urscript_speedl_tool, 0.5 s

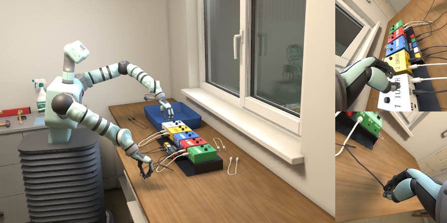R -136 731 1478, 0 100 -1, 96 0 -28, 5, tips 13 29 104, 20 46 105, 5 47 105. L -39 650 2039, 0 100 0, -77 0 64, 20, tips 13 -23 105, 20 -56 105, 5 -56 105. Base. Camera 804, -2 29 96, 100 5 0

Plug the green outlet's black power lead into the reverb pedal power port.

speedl(in_tool([0.126, -0.022, -0.115, -0.01, 0.01, -0.86]), a=5) # right
rq_move(255) # right
set_thumb([0.000, 0.000, 0.000]) # right
set_index([0.000, 0.000, 0.000]) # right
set_middle([0.000, 0.000, 0.000]) # right
speedl(in_tool([0.000, 0.001, -0.001, 0.00, 0.00, 0.00]), a=5) # left
rq_move(193) # left
set_thumb([0.000, 0.000, 0.000]) # left
set_index([0.000, 0.000, 0.000]) # left
set_middle([0.000, 0.000, 0.000]) # left
set_base([0.000, 0.000, 0.000])
